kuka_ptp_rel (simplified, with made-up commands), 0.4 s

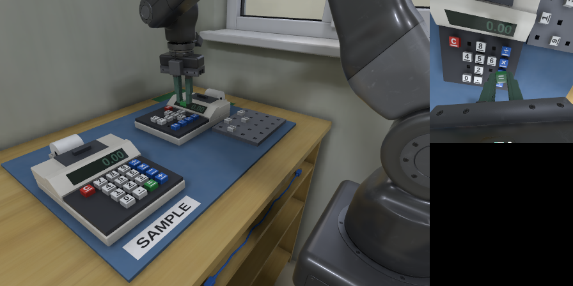R joints 1 44 75 0 62 71, 612 -80 120, -1 -1 -100, -95 -31 1, 19. Torso joints 414. Base. Camera 113 409 377, 54 -68 -50, -78 -62 1

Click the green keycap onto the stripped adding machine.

PTP_REL {A1 -4.19, A2 3.97, A3 -1.49, A4 0.15, A5 -2.59, A6 16.82}
GRIP(0.0)
